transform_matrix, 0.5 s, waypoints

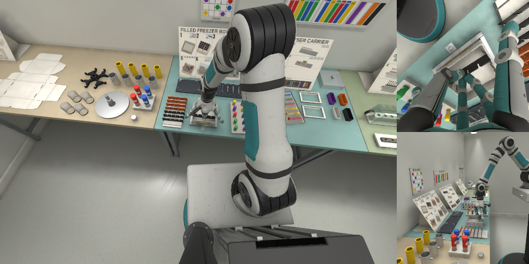R 511 123 71, 2 3 -100, 98 -18 1, 2, tips 0 -8 146, 102 -33 139, 6 7 147, -7 7 147, -102 -33 139. Base. Camera 5 184 855, 45 -2 -89, -5 -100 0
matrix: 0.180 0.984 0.018 0.511 0.983 -0.180 0.035 0.123 0.037 0.012 -0.999 0.071; gripper: 0.002; thumb: 0.000 -0.008 0.146; index: 0.102 -0.033 0.139; middle: 0.006 0.007 0.147; ring: -0.007 0.007 0.147; little: -0.102 -0.033 0.139
base: 0.000 0.000 0.000

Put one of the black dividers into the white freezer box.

matrix: 0.180 0.984 0.006 0.511 0.984 -0.180 -0.010 0.127 -0.008 0.008 -1.000 0.049; gripper: 0.000; thumb: 0.000 -0.006 0.146; index: 0.107 -0.034 0.134; middle: 0.003 0.005 0.145; ring: -0.003 0.005 0.145; little: -0.107 -0.034 0.134
